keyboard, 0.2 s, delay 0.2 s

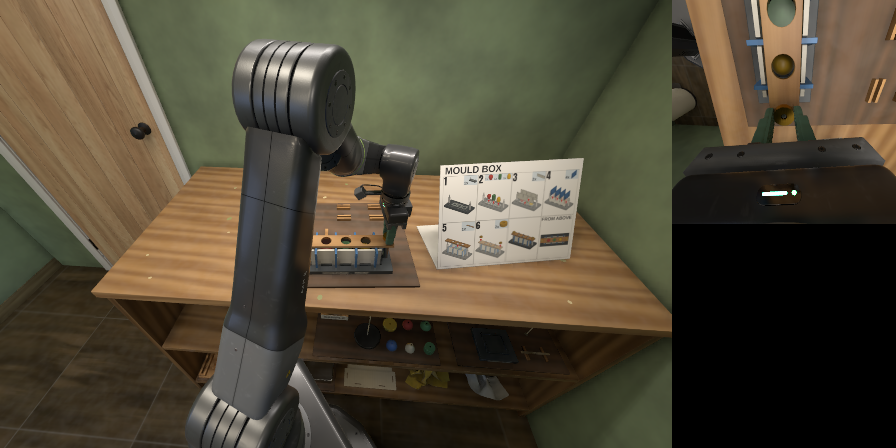R 145 527 537, 0 100 -1, -7 1 100, 27. Base. Head -34 42. Camera 1489, 0 67 74, 100 0 0

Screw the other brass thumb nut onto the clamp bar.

> e26 x6
